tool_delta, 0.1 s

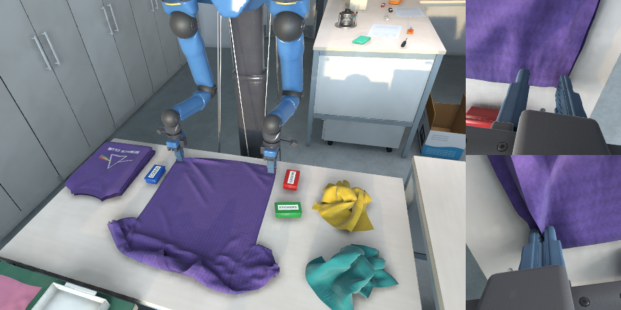R -323 898 1116, 0 100 0, -32 0 -95, 4. L 98 881 990, 0 100 0, 31 0 95, 32. Base. Camera 1713, -5 63 78, 100 8 0

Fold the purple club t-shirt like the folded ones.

R500500502500500500502 L502499497500500500508
